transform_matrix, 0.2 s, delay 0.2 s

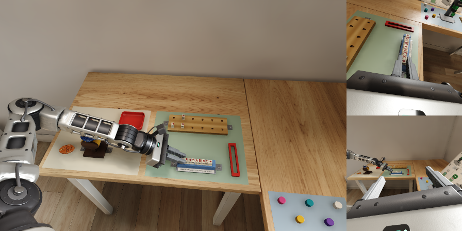R 300 -252 289, 59 80 -7, 80 -57 18, 110. L 456 226 49, 63 -52 -57, -63 -77 0, 12. Camera 259 -53 715, 33 53 -78, 83 -55 -3
right matrix: -0.103 0.800 0.591 0.300 0.161 -0.573 0.804 -0.252 0.982 0.178 -0.069 0.289; gripper: 0.110
left matrix: 0.440 -0.635 0.635 0.456 -0.365 -0.773 -0.520 0.226 0.820 -0.003 -0.572 0.049; gripper: 0.012

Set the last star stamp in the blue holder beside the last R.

right matrix: -0.103 0.800 0.592 0.300 0.161 -0.574 0.803 -0.252 0.982 0.178 -0.070 0.289
left matrix: 0.442 -0.635 0.634 0.456 -0.365 -0.773 -0.519 0.226 0.819 -0.002 -0.573 0.049; gripper: 0.027
